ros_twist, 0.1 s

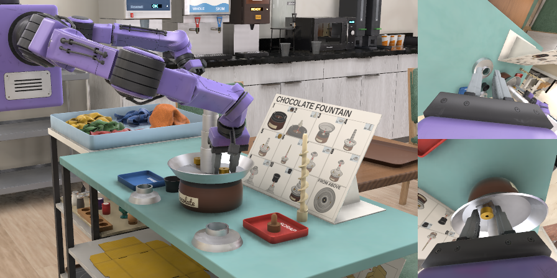R 493 -327 117, 12 39 -91, -96 29 0, 36. L 684 111 229, 9 -53 -84, 15 -83 54, 26. Base. Camera -310 -1543 537, 51 83 -23, 85 -53 0

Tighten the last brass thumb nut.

right_twist: {linear: {x: 0.001, y: -0.001, z: 0.000}, angular: {x: 0.02, y: 0.02, z: 2.07}}
right_gripper: {position: 0.036}
left_twist: {linear: {x: 0.000, y: 0.000, z: 0.000}, angular: {x: 0.00, y: 0.00, z: 0.00}}
left_gripper: {position: 0.026}
cmd_vel: {linear: {x: 0.000, y: 0.000}, angular: {z: 0.00}}
